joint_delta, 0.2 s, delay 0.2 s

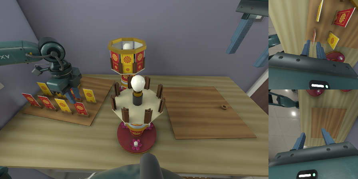R joints 151 42 -122 100 -46 97 116, 383 -213 372, 0 1 -100, 93 38 0, 56. L joints 117 62 -118 112 -80 82 -52, 420 294 137, 0 1 -100, 99 -14 0, 22. Torso joints 346. Base. Head 6 41. Camera 113 9 481, 75 8 -66, 11 -99 0

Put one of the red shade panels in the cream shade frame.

R500499500500500500501500 L497500499496495497494500 B500500500 E500500
